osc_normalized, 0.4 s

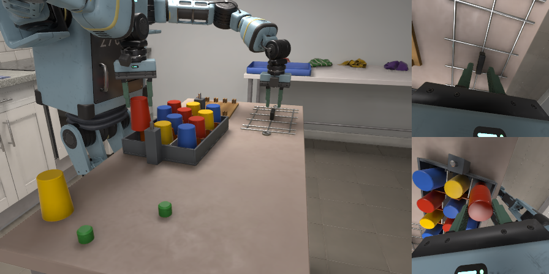R 266 -155 153, 0 0 -100, -82 -58 0, 52. L 550 311 63, 0 1 -100, 99 13 0, 33. Base. Camera 817 -834 386, -41 83 -37, 90 44 -1

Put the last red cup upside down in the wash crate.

[-0.002, -0.002, -0.117, -0.006, 0.003, 0.000, 0.11, 0.000, 0.000, 0.000, 0.000, 0.000, 0.000, 0.40, 0.000, 0.000, 0.000]
